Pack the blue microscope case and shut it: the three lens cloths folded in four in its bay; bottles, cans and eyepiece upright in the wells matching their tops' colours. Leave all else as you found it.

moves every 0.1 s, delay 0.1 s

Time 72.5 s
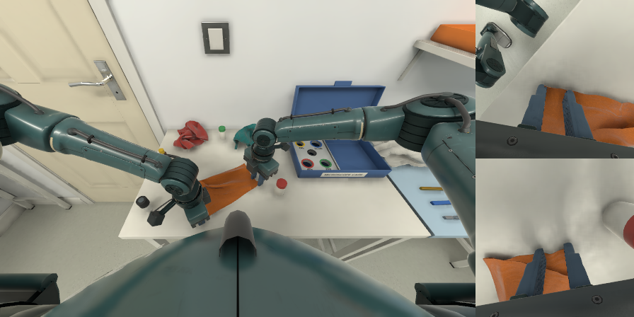C548 R518618331500600500561500421023e584538305 L470619296500600500449500586020e403529300 E500548

hold
R500502500500500500503
R500502500500500500497 L500501500499500500494
hold
hold
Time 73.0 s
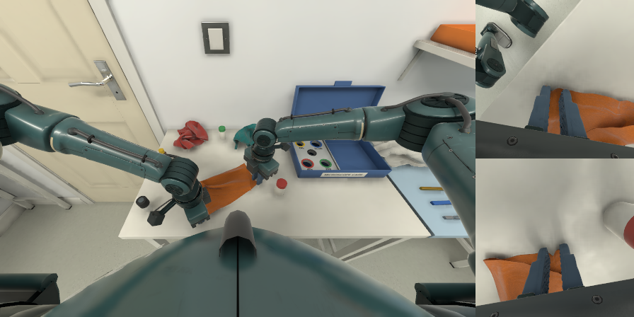C548 R518618331500600500561500421015e584538305 L470619296500600500449500586013e403529300 E500548

hold
R501502499500500499493 L500501500500500500493
L500501500500500500493
hold
R500502500499500500503 L500501500500500500505
R500502500499500500495 L500501500500500500495
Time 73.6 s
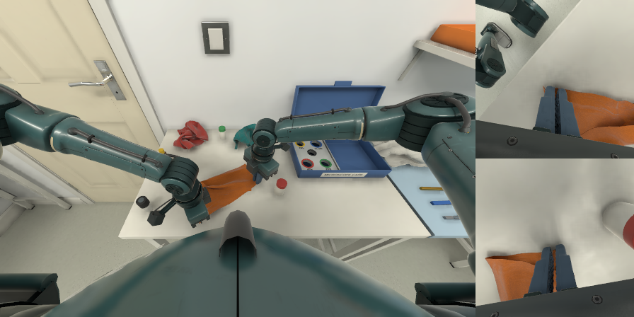C548 R518618331500600500561500421005e584538305 L470619296500600500449500586003e403529300 E500548

hold
hold
hold
hold
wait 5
R501498499 L499498500
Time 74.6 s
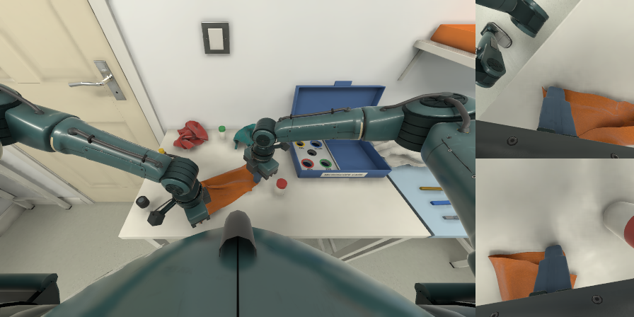C548 R518618331500600500561500421000e584538305 L470619296500600500449500586000e403529300 E500548

R501494499 L499494500
R500490500 L500490500e499489499
R500488500 L500488500e498490498
R500490500e501492500 L500490500e497494498
R500493500 L500493500e499495499
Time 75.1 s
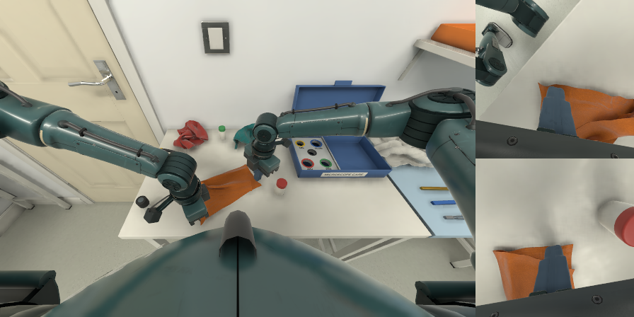C548 R518613331500600500561500421000e585535305 L470613296500600500449500586000e402526299 E500548

R500496500 L500496500
hold
hold
hold
R500500502500508500520 L502500504500498500520
R500501503500515500535 L504501508500495500535
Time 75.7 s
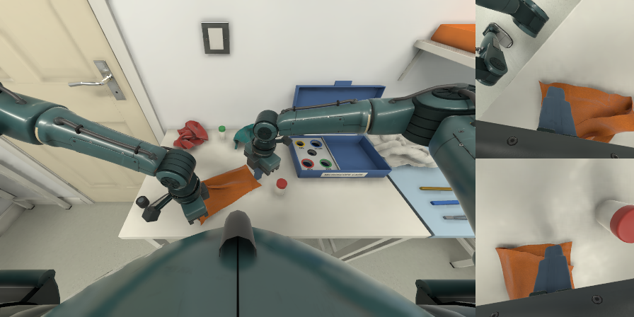C548 R518612331500600500560500420000e585535305 L470613296500600500449500586000e403525299 E500548

R500502502500511500500
R500503501500504500535 L501502502500499500536
R500504500 L500504500
R500506500 L500507500
R500508500 L500508500
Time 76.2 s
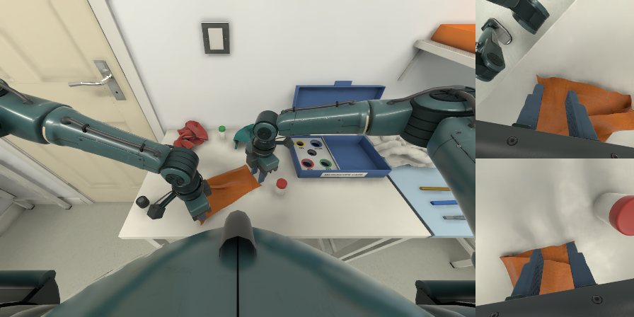C548 R518614331500600500549500413041e585536305 L471614298500600500446500584039e404526300 E500548

R500508500 L500508500
R500507500 L500507500
R500506500 L500506500
R500506500 L500506500
R500505500 L500505500
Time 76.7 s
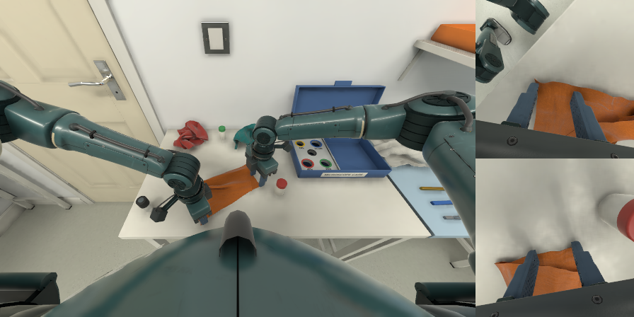C548 R518618331500600500549500413044e584538305 L471618298500600500446500584043e404529300 E500548

hold
hold
hold
R500502500500500500494 L500502500500500499495
hold
hold
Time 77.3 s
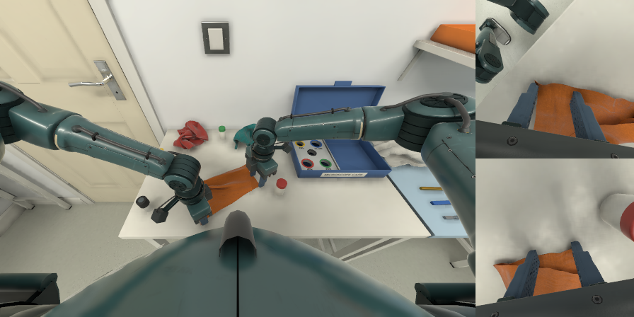C548 R518618332500600500549500413038e584538305 L471619298500600500446500584038e404529300 E500548

hold
R501502499500500500497 L500502500499499500496
R501502499500500500497
hold
R500502500
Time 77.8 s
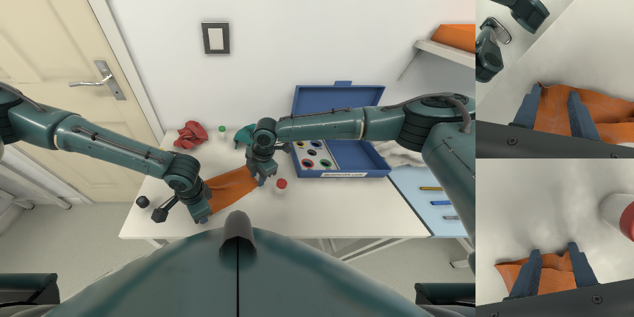C548 R518618332500600501549501413035e584538305 L471619298500600500445500584034e404529300 E500548

R500502500499500500495 L500502499500500500496
hold
hold
hold
R501502500500500499497 L500502500499500500496
hold
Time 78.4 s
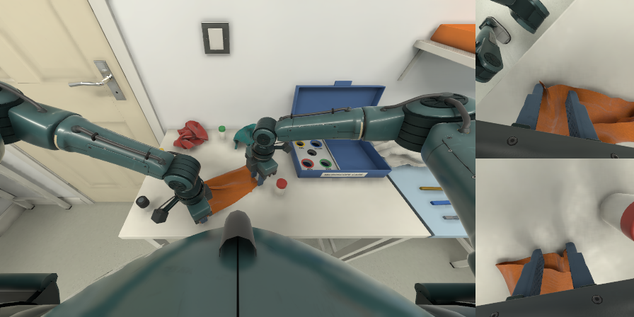C548 R518618332500600500549500413028e584538305 L471619298500600500445500584027e404529301 E500548

hold
R501502499500500500500
R500502499500500500495 L499502500500500500496
hold
hold
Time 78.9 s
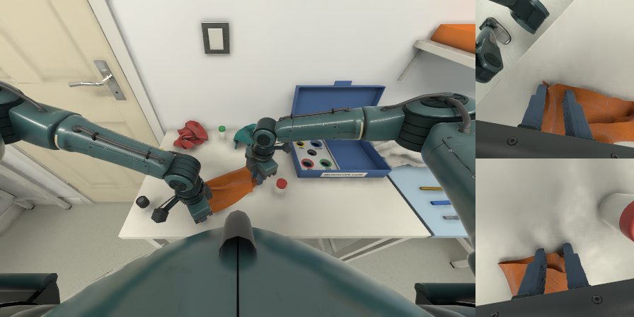C548 R518618332500600500549500413023e584538305 L471619298500600500445500584023e404529301 E500548

hold
R501502500500500500496 L500502499500500500496
hold
hold
R500502500499500500496 L500502500499500500496
hold
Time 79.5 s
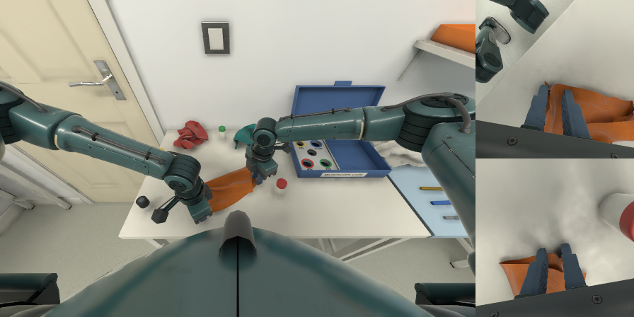C548 R518618332500600500549500413015e584538305 L471619298500600500445499584015e404529301 E500548

hold
hold
R501502500500500500492 L499502500500500500492
hold
hold
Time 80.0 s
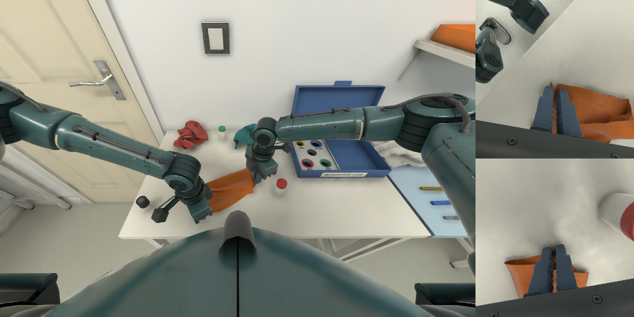C548 R518618332499600500549500413004e584538305 L471619298500600500445500584005e404529301 E500548

R500502500500500499504 L500502500500500500504
R500502500500500499495 L500502500500500500495
hold
hold
hold
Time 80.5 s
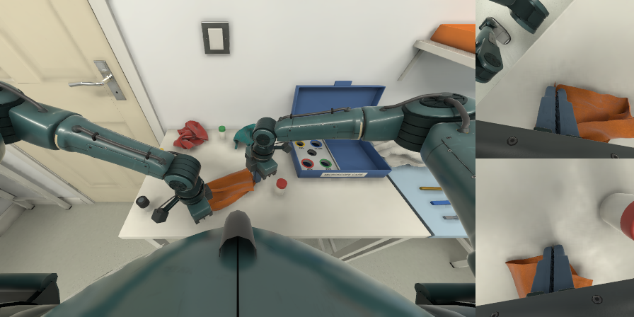C548 R518618332500600500549500413002e584538305 L471619298500600500445499584002e404529301 E500548

hold
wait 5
R501495499500499500500 L499495500
R501488499500498500500 L499488500
R501478499500497500500e504485500 L499478501
R501472498500496500500 L499472501
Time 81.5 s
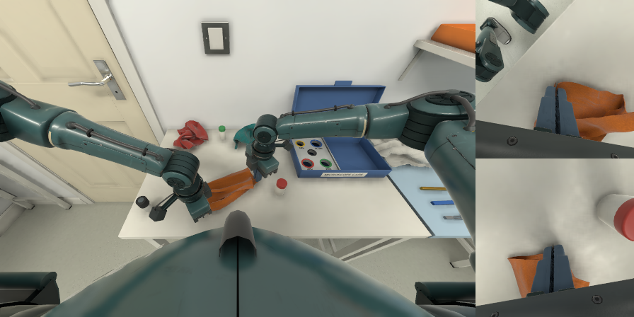C548 R519611331500600500552500414002e585535305 L470612299500600500445500584002e403526299 E500548

R501469496500498500500 L497469503500502500500
R501469494500502500500 L495470504500505500500e490480490
R500470493500506499500 L494471505499507500500e489479489
R500471491499508499500 L493471506500509500500
R500471490499509500500 L492471507500509500500
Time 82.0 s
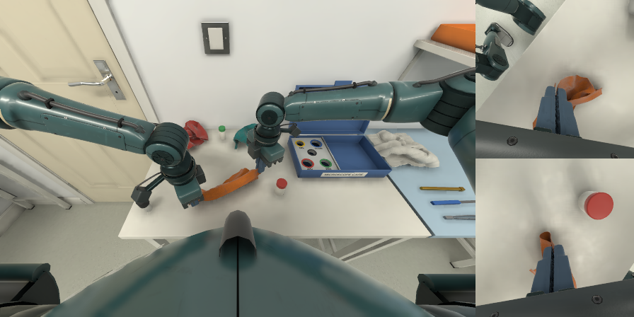C548 R519597328500600500546500411002e588526303 L468597301500600500454500589002e398516294 E500548

R500471489500510500500 L491471506500509501500
R500471489500510500500e504481495 L491471506500510501500
R500471489499509500500 L492471506500510500500
R499472488499509500500 L493472506500510500500
R498473487500510499500 L493473506500510500500
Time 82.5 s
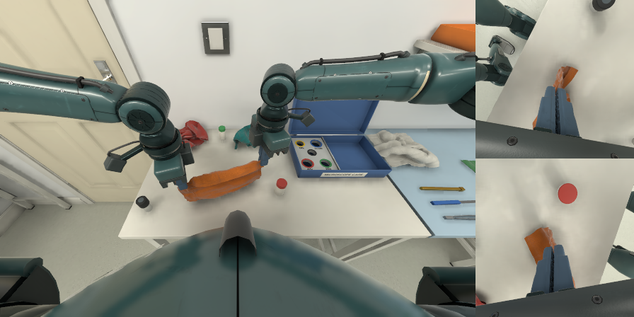C548 R518581322500600500530500405002e590518300 L464581304500600500470500596002e392510287 E500548

R498473486500511499500 L493473505500510501500
R497473484499511500500 L493474504500510501500
R498474484499510500500 L494474504500511500500e496491491
R498475484500510500500 L494475505500511500500e496491491
R497477485500510500500 L494477504500509500500
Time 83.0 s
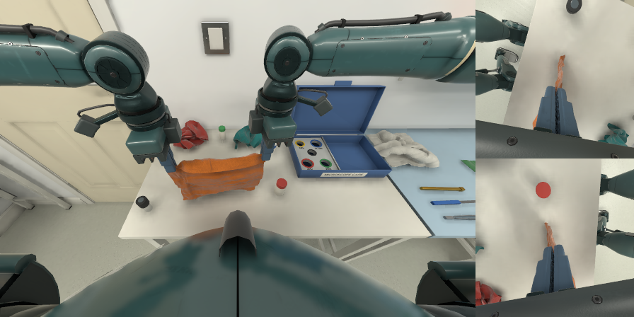C548 R517567313500600500511500401002e591510298 L460567306500600500490500599002e389506282 E500548

R498480488500508500500 L495480503500508500500
R498485491499506500500 L497485502500506500500
R499489493499504499500e498490497 L498490502500504500500
R500495497500502499500 L498495501500502501500
R500498499500501500500
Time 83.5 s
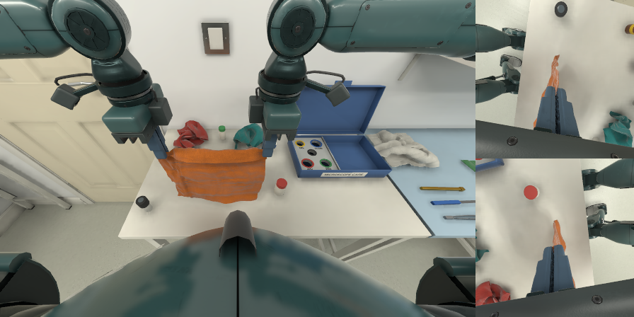C548 R516559309500600500501500400002e590504296 L458560307500600500499500600002e388505281 E500548

L500500500
hold
hold
hold
hold
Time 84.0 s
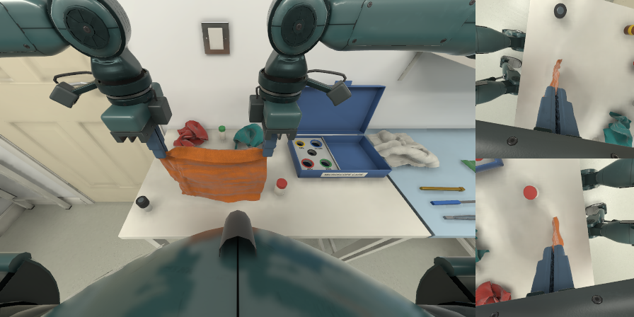C548 R516559309500600500500500400002e590505296 L458560307500600500499500600002e389505281 E500548

hold
hold
hold
hold
hold
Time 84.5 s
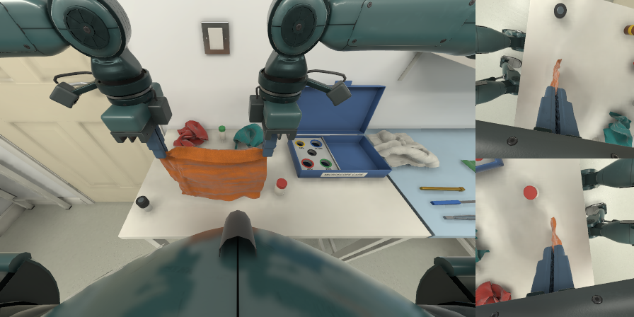C548 R516559309500600500500500400002e590505296 L458560307500600500499500600002e389505281 E500548

hold
R500501500 L500501500
R500505502 L500504502
R500509504 L500509504
R499514506 L500515506
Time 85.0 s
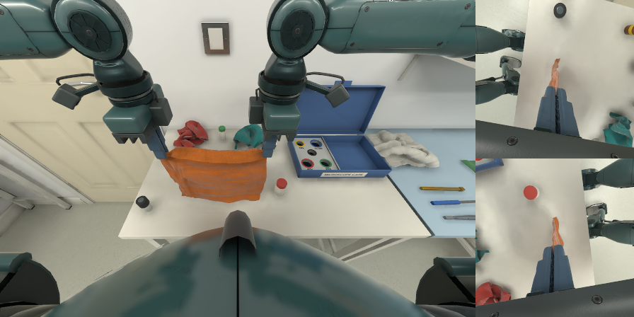C548 R516561310500600500500500400002e590506297 L458562308500600500499500600002e389505281 E500548

R499518507 L500518507
R500520509 L500519509
R500519511 L501518512
R500516513 L501517514
R499515516 L500515516e504504506
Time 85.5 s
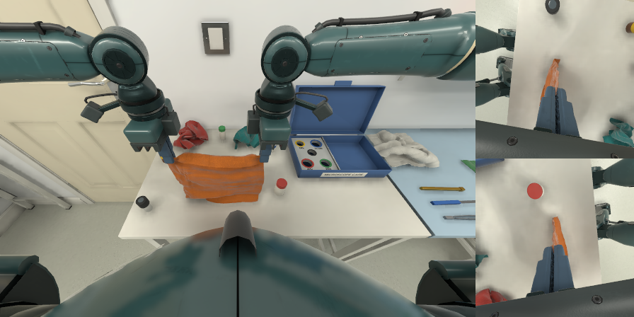C548 R516571315500600500500500400002e589511299 L458571314499600499499501600002e390510285 E500548

R499514517 L500514516e503502505
R500514517 L500513517
R500514517 L500514517
R500515517e496505503 L500514517500501499500
R499514517 L500514517
